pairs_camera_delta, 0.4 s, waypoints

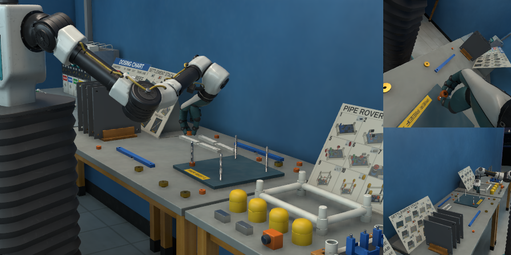R -4 12 2007, 0 97 22, -72 -16 68, 13, tips 14 32 124, 24 61 126, 6 59 125, -10 43 56, -22 42 51. Base. Camera 615, 0 -98 -22

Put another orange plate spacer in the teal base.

position x=+0 y=+0 z=+0 rotation rx=+0.0 ry=+0.0 rz=-0.1 grip=-12 thumb thumb_x=+2 thumb_y=+11 thumb_z=-3 index index_x=-1 index_y=-8 index_z=-3 middle middle_x=+0 middle_y=-4 middle_z=-1 ring ring_x=+0 ring_y=+0 ring_z=+0 little little_x=+1 little_y=-1 little_z=+1 | base forward=+13 left=-77 turn_left=-4.8
